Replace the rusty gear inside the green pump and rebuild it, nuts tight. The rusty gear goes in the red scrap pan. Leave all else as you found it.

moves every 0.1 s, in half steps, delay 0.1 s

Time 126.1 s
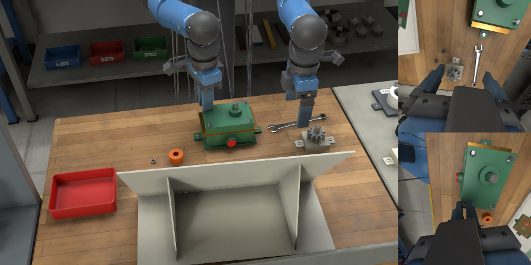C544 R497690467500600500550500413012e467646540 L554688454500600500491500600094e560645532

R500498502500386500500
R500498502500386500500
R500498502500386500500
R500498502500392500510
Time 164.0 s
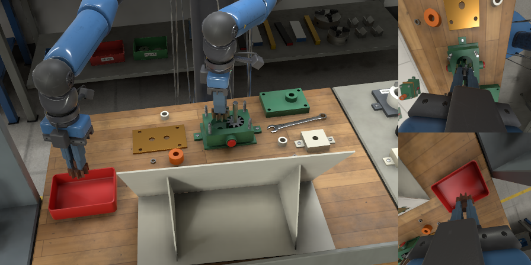C544 R421687418498600491402500522013e440621501 L506686460500600500521499598013e544641529

hold
L500498500500502500500
hold
R503500506 L500504502
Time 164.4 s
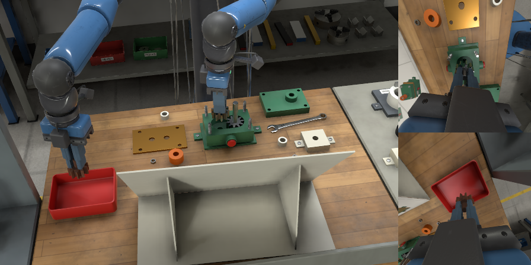C544 R421687418498600491402500522013e440621501 L506686460500600501522499598013e543641529

R504506514 L502514502498500500500
R504520516 L502522502
R503536512 L500530502
R503544506 L500534502
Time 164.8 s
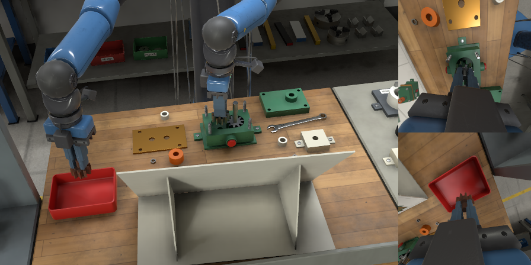C544 R422692420498600491402500522013e441623503 L506692460500600500522500598013e544642530

R500542502 L500534502
R500532500 L500526500
R501534506502500500500 L502518500
R501536506 L502512500
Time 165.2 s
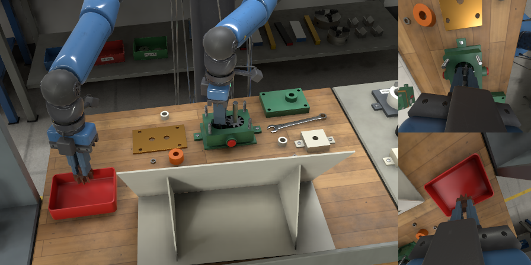C544 R422695420497600491402499522013e440620501 L506697460499600498522502598013e544642530

R501538506
hold
hold
hold
R501526506
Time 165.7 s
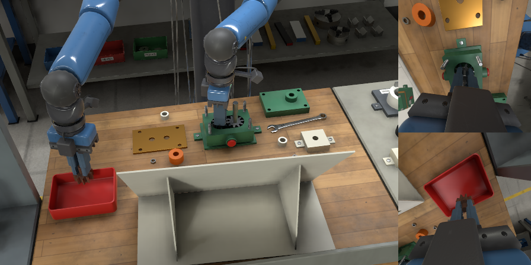C544 R422695420497600492402499522013e440620500 L506697460499600498522502598013e544642531

R501514506
R502502504498500498500
R504492500496500498500 L502500500
R507494491490498501500
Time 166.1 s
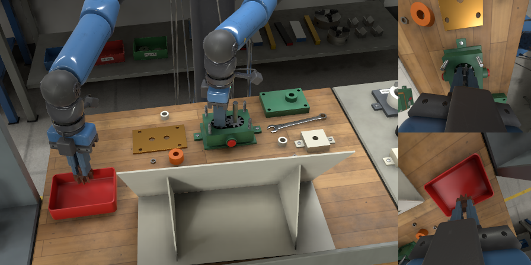C544 R422695420497600491402499522013e441622502 L506698460500600500522500598013e544642531

R508500485488498501500
R505514489
R502526496498500500500
R500522500
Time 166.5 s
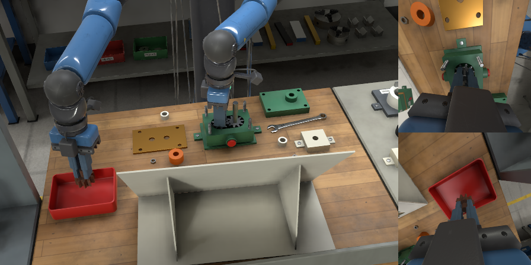C544 R423697417497599485402500521013e441623502 L506698460500600499522501598013e544642531

R500510500
R502502502
R502498502
hold
